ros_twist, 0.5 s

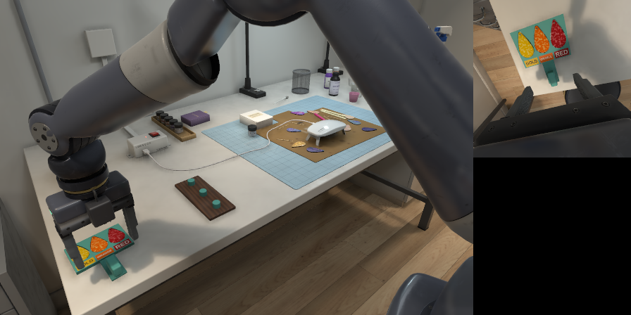R 608 112 812, 0 -1 -100, -29 -96 1, 84. Base. Camera 207 324 1193, 46 -74 -49, -86 -51 -3

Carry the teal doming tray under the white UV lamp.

twist: {linear: {x: 0.002, y: -0.002, z: -0.044}, angular: {x: 0.01, y: 0.01, z: 0.00}}
gripper: {position: 0.040}
cmd_vel: {linear: {x: 0.000, y: 0.000}, angular: {z: 0.000}}
